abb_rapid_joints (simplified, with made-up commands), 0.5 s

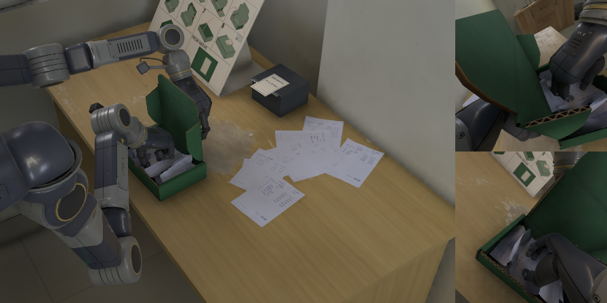R joints -10 23 -34 97 -14 -89 43, 471 7 19, 0 0 -100, 100 -2 0, 25, tips 15 27 125, 23 67 125, 6 67 125, -10 40 66, -21 39 59. L joints 1 71 -54 25 88 -85 -73, 587 10 47, -17 1 -98, 3 100 0, 54, tips 15 -12 124, 24 -81 126, 6 -82 125, -10 -40 66, -22 -39 60. Torso joints 494. Base. Camera -221 -884 1060, 54 51 -67, 68 -73 0
T_ROB_R: MoveAbsJ [-10.4,22.6,-33.5,96.8,-13.6,-88.9,43.0], v10, fine, tool0;
T_ROB_R: g_MoveTo 25.5;
T_ROB_R: Set_thumb [14.6,26.7,124.7];
T_ROB_R: Set_index [23.5,67.1,125.0];
T_ROB_R: Set_middle [6.2,67.2,125.1];
T_ROB_R: Set_ring [-9.7,40.4,66.3];
T_ROB_R: Set_little [-21.1,39.3,59.4];
T_ROB_L: MoveAbsJ [1.4,70.9,-54.2,25.3,88.3,-84.7,-72.8], v10, fine, tool0;
T_ROB_L: g_MoveTo 53.9;
T_ROB_L: Set_thumb [15.0,-12.4,124.5];
T_ROB_L: Set_index [23.8,-81.1,125.6];
T_ROB_L: Set_middle [6.1,-81.5,125.4];
T_ROB_L: Set_ring [-9.9,-40.1,65.8];
T_ROB_L: Set_little [-21.5,-39.0,59.7];
Set_torso [494.4];
Set_base [0.0,0.0,0.0];

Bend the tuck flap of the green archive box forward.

T_ROB_R: MoveAbsJ [-10.2,24.7,-32.7,95.5,-12.3,-89.1,42.1], v30, fine, tool0;
T_ROB_R: Set_thumb [14.7,26.7,124.7];
T_ROB_R: Set_index [23.6,66.7,125.2];
T_ROB_R: Set_middle [6.2,66.7,125.4];
T_ROB_R: Set_ring [-9.7,39.7,65.5];
T_ROB_R: Set_little [-20.9,39.3,59.2];
T_ROB_L: Set_thumb [15.1,-12.2,124.5];
T_ROB_L: Set_index [23.8,-81.3,125.6];
T_ROB_L: Set_middle [6.0,-81.8,125.3];
T_ROB_L: Set_ring [-9.9,-40.0,65.8];
T_ROB_L: Set_little [-21.4,-39.5,59.0];
